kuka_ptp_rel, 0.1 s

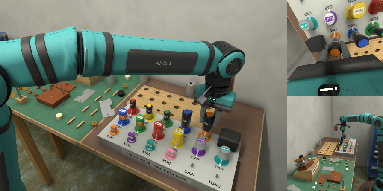R joints 25 9 93 0 78 -42, 685 -286 125, 0 0 -100, -29 96 0, 33. Camera 187 -498 598, 55 58 -59, 72 -69 -1

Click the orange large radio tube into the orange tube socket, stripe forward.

PTP_REL {A1 0.02, A2 0.00, A3 0.09, A4 0.01, A5 -0.08, A6 -0.02}
GRIP(0.0)
